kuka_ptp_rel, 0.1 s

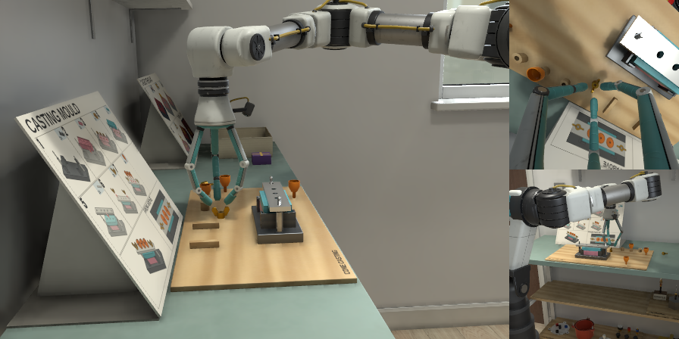R joints 104 38 -102 102 95 -82 -38, 620 -154 51, 0 0 -100, -18 98 0, 27, tips 0 -20 199, 18 10 199, -17 10 199. Torso joints 283. Base. Camera 473 851 334, 7 -97 -22, -100 -7 -2

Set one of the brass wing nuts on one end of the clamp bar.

PTP_REL {A1 -0.38, A2 -0.05, A3 -0.52, A4 -0.07, A5 -0.45, A6 0.68, A7 0.01}
GRIP(27.5)
